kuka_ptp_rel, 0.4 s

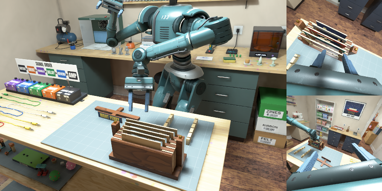R joints 55 37 -3 138 -99 83 -4, 375 -115 1302, 58 78 -23, 79 -46 41, 110. L joints 111 65 -125 110 -123 77 102, 491 421 986, 36 44 -82, 77 -64 -1, 52. Torso joints 433. Base. Camera 787 1057 1402, -40 -79 -46, -88 48 -6

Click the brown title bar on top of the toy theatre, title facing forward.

R: PTP_REL {A1 -0.15, A2 0.01, A3 0.02, A4 0.08, A5 -0.05, A6 -0.05, A7 -0.04}
L: PTP_REL {A1 -2.89, A2 3.92, A3 3.87, A4 8.37, A5 -3.85, A6 -9.82, A7 -18.08}
